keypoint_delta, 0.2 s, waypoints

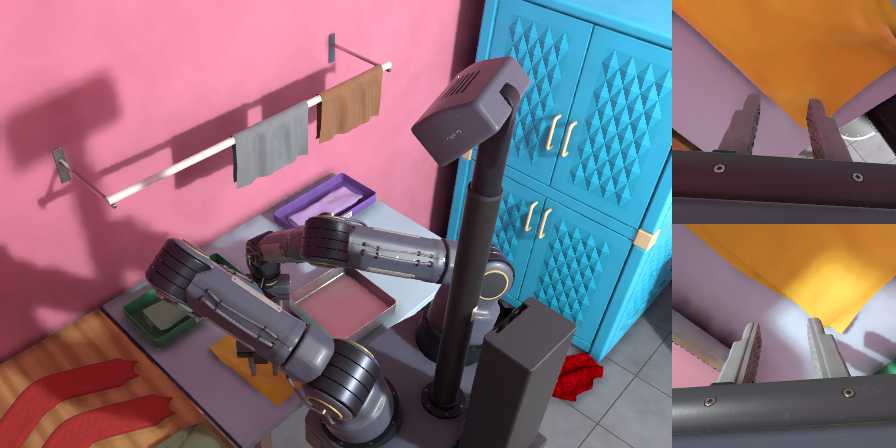R -149 1287 1162, 0 100 0, -100 0 -1, 38. L -146 1287 983, 0 100 0, 100 0 1, 39. Base. Camera 1351, 1 65 76, 100 -2 0

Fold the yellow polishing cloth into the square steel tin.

R508500493500499491501500507 L486500501499500493500499510 B500500500
